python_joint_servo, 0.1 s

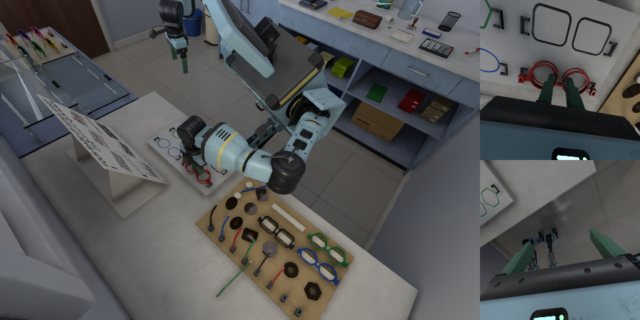R joints 21 132 40 118 134 -86 46, 401 -278 204, 0 0 -100, 0 -100 0, 110. L joints 138 36 -94 100 -81 91 -100, 536 163 46, 0 1 -100, -29 96 1, 23. Torso joints 253. Base. Camera 702 662 793, -35 -49 -80, -85 52 6
right.servo_j([0.373, 2.303, 0.695, 2.051, 2.340, -1.504, 0.811])
right.gripper.move(0.110)
left.servo_j([2.407, 0.626, -1.645, 1.741, -1.412, 1.595, -1.737])
left.gripper.move(0.023)
torso.move(0.253)
base.move(0.000, 0.000, 0.000)

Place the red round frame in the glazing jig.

left.servo_j([2.390, 0.628, -1.651, 1.750, -1.428, 1.579, -1.731])
left.gripper.move(0.017)
